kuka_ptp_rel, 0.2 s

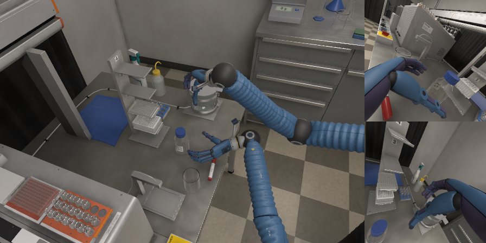R joints 71 12 -20 85 -6 -101 55, 976 -255 306, 34 3 -94, 68 -70 22, 76, tips 15 -4 142, 24 87 142, 6 87 142, -9 31 71. L joints 64 -4 -66 74 -31 -97 161, 924 -175 95, 96 -14 -25, -15 -99 0, 114, tips 15 23 140, 23 -106 142, 6 -106 142, -10 -107 137. Torso joints 227. Camera 644 476 1016, 32 -60 -74, -92 -39 -8

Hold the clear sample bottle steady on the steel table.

R: PTP_REL {A1 2.50, A2 -1.67, A3 -2.39, A4 -6.69, A5 2.50, A6 -0.51, A7 -2.28}
R: GRIP(76.2)
L: PTP_REL {A1 0.96, A2 0.23, A3 -1.58, A4 -0.98, A5 1.54, A6 0.11, A7 1.53}
L: GRIP(113.8)
